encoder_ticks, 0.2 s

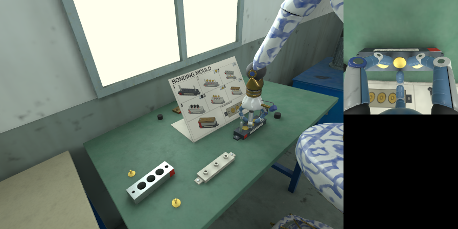R joints 4 37 9 120 -14 24 -49, 451 27 851, -1 0 -100, 42 91 -1, 34, tips 0 -28 133, 21 11 132, -21 10 132. Torso joints 577. Base. Camera 3 649 1375, 76 -39 -52, -51 -85 -12
2089,2472,2151,3410,1890,2326,1494,34,0,-28,133,21,11,132,-21,10,132,577,0,0,2048

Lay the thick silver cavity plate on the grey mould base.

2094,2456,2158,3411,1894,2342,1490,40,0,-29,132,24,13,132,-24,13,132,577,0,0,2048
